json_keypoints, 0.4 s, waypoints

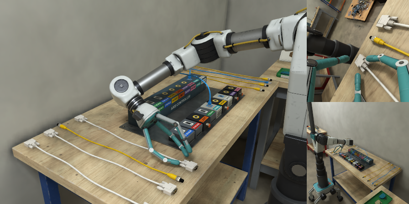R 310 80 37, -85 4 -53, 53 -2 -85, 46, tips 0 -30 200, 25 15 199, -26 15 199. Base. Camera -15 709 532, 52 -75 -41, -82 -57 0
{"arm": {"points": [411.0, 75.1, 100.7, 291.9, 80.3, 64.8, 327.2, 78.9, 8.6], "thumb": [0.0, -29.8, 199.6], "index": [25.3, 14.7, 199.3], "middle": [-25.8, 14.7, 199.3]}, "base": [0.0, 0.0, 0.000]}

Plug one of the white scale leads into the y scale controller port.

{"arm": {"points": [397.4, 74.8, 83.0, 278.2, 80.3, 47.4, 313.6, 78.8, -9.1], "index": [25.6, 14.8, 199.4], "middle": [-25.4, 14.4, 199.0]}, "base": [0.1, 0.0, 0.000]}
